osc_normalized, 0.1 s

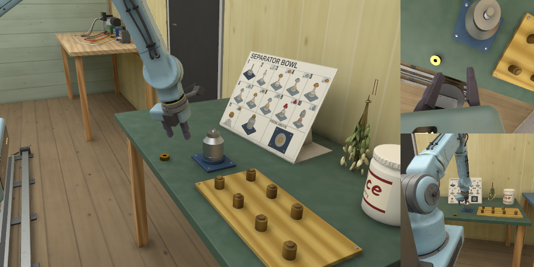R 618 -2 97, 32 10 -94, 55 -83 10, 46. Base. Camera 287 -787 449, 40 83 -38, 90 -43 0

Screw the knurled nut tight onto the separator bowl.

[-0.025, 0.058, -0.047, -0.043, 0.052, 0.166, -0.27, 0.000, 0.000, 0.000]
